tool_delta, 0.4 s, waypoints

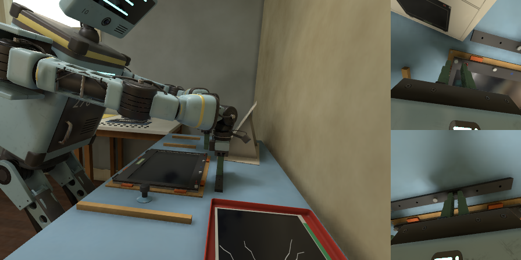R 106 294 739, 0 100 0, -12 0 -99, 10. L 65 257 946, 0 100 0, -13 0 -99, 24. Base. Camera 311, 1 19 98, 100 -5 0

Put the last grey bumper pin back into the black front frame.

R500500497500500500490 L500500500 B500500500
